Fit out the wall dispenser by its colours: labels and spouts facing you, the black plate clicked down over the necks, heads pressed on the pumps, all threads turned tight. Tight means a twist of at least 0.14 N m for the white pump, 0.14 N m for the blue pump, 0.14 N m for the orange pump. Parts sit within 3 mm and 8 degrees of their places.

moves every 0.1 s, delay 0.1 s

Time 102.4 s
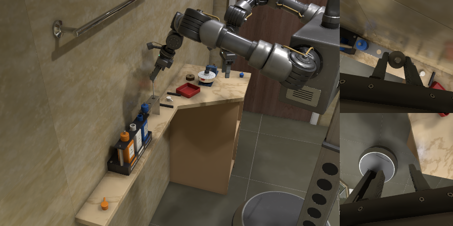C533 R567687618500600500488500599052e607597658 L478677597454588507513499599032e520596536

L500465455500490500500e503465468
L499480443500489500500e498475458
L498493437500489500500e493488453
L495498436500489499500
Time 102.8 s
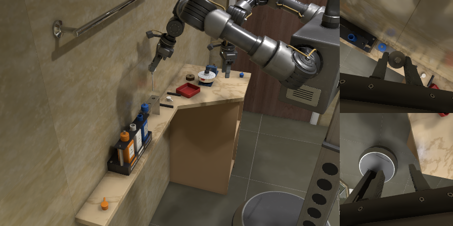C533 R567687618500600500488500599052e607597658 L478662580453588500499500600032e522583524

L490501436499489499500e495495453
L485500438499489500500e500492457
L481499441499489500500e500496460
L477500442500489500500e498503461
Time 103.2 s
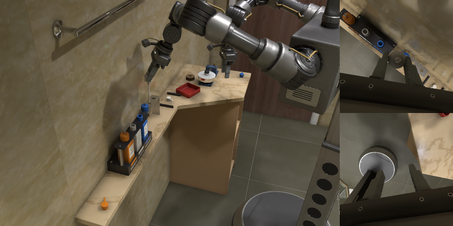C533 R567687617500600500488500599052e607597658 L475662555454588493484500599032e520580505

L472502443500489500500e498508463
L470505446500490500500
L476510458500492500500
L485514472500494500500
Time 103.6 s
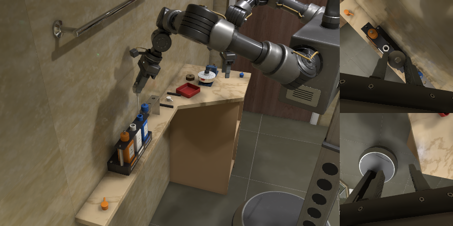C533 R567687617500600500488500599052e607597658 L464662532456589486469500595032e519583490

L493511487499496501500
L498504497
hold
hold
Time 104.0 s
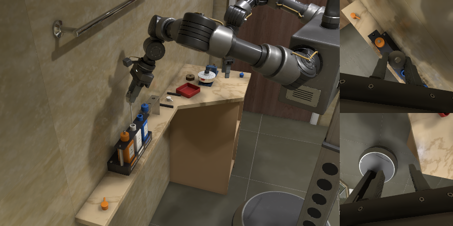C533 R567687617500600500488500599052e607597658 L460666524456588483464500593032e518586486

hold
L501507500
L502515500
L502522500
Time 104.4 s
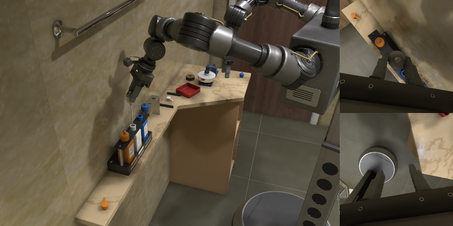C533 R567687617500600500488500599052e607597658 L460667524456588483464500593032e518586486

L500524500
L500529500
L500532500e492523499
L501534500e491528497
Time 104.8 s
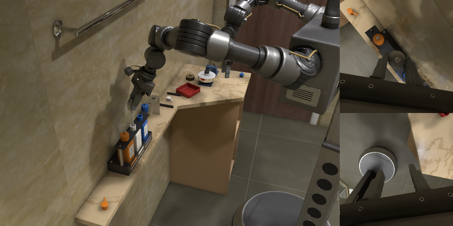C533 R567687618500600500488500599052e607597658 L460677524456588483464500593032e515592487

L500534500e492527499
L500531500e495519501
L500527500e496518501
L501515500
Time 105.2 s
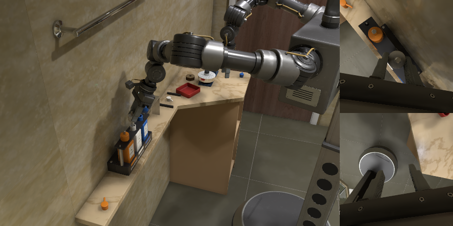C533 R567687617500600500488500599052e607597658 L460691524456588483464500593032e512602487

L501506500
hold
hold
L500500500
L500501500
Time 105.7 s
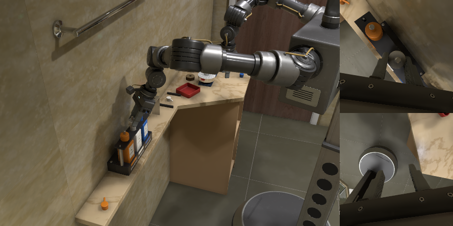C533 R567687617500600500488500599052e607597658 L461695524456588483464500593032e512605487

L500503500
L500504500
L500505500
L500504500
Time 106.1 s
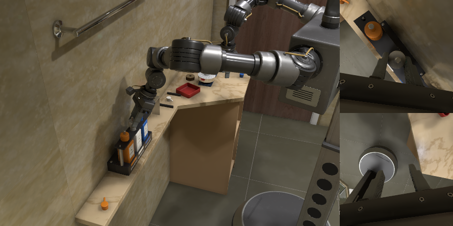C533 R567687617500600500488500599052e607597658 L460696524456588483464500593032e511606487

L500504500
L500503500
hold
hold
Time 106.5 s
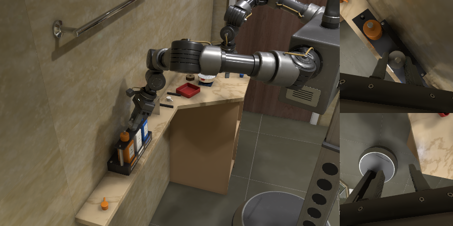C533 R567687618500600500488500599052e607597658 L460698524456588483464500593032e511607488

L501500500501500499510
hold
L500500500500500500500
hold
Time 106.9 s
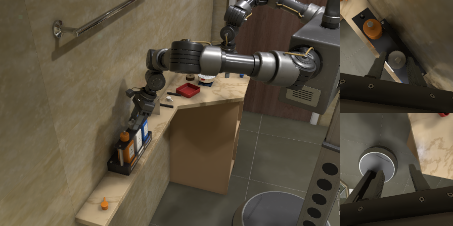C533 R567687618500600500488500599052e607597658 L461698524457589483464500593042e511607487

L500500500500498499500
L501500500503486495500
L501501500506473490500
L501501500509465488500
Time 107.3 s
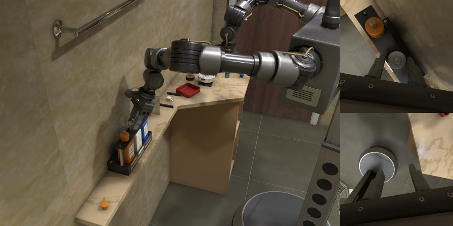C533 R567687617500600500488500599052e607597658 L461698524463591481452499588042e511607489

L501501500511462488500
L501501499512460489500
L501501500514460490500
L501501500515460493500e499508497
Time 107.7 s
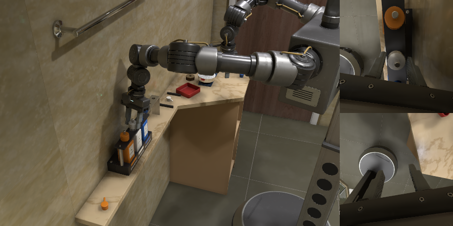C533 R567687618500600500488500599052e607597658 L461699524489598483414499550042e510611496

L501502500515460495500e500504488
L501501500512460498500
L501500500507458500500e501502486
L500500500503457500500
